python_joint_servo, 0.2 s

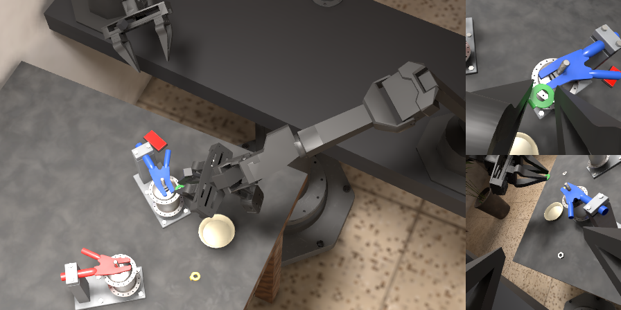R joints 51 -28 138 1 11 -156, 290 -179 269, 53 68 -51, 57 -73 -37, 66. L joints 42 34 70 35 42 125, 478 -5 177, 18 -68 -71, -97 -23 -3, 19. Camera 1007 455 1591, -40 -25 -88, -48 87 -3
right.servo_j([0.899, -0.486, 2.400, 0.018, 0.187, -2.716])
right.gripper.move(0.066)
left.servo_j([0.725, 0.595, 1.222, 0.615, 0.733, 2.180])
left.gripper.move(0.019)

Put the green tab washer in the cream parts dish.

right.servo_j([0.899, -0.486, 2.400, 0.021, 0.187, -2.716])
left.servo_j([0.698, 0.533, 1.395, 0.643, 0.644, 2.126])
left.gripper.move(0.014)
